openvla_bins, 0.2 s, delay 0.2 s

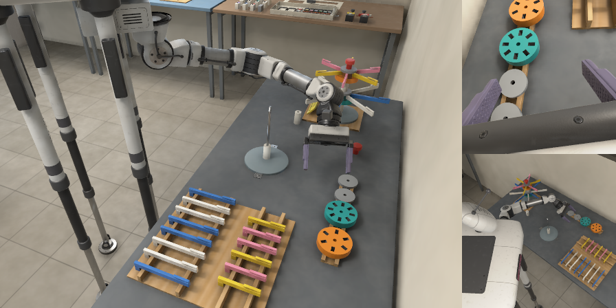R 279 39 1004, -10 97 -21, -99 -8 10, 110. Base. Camera 1538, -1 -79 -61

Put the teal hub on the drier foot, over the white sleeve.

134 155 109 128 128 128 255 128 128 128
